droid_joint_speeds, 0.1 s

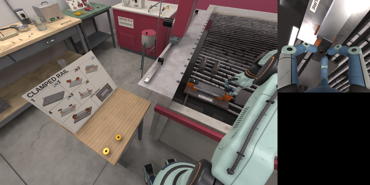R joints 55 48 64 12 64 -18, 371 -508 938, 6 4 -100, 75 -66 1, 25, tips 0 -26 133, 14 11 131, -14 11 131. Torso joints 269. Base. Head -12 52. Camera 46 194 1512, 60 -13 -79, -21 -98 0

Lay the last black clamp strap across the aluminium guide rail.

[0.02, 0.06, -0.04, 0.05, 0.01, -0.07, 0.93, 0.000, 0.000, 0.000, 0.000, 0.000, 0.000, 0.000, 0.000, 0.000, 0.000, 0.000, 0.000, 0.00, 0.00, 0.00]
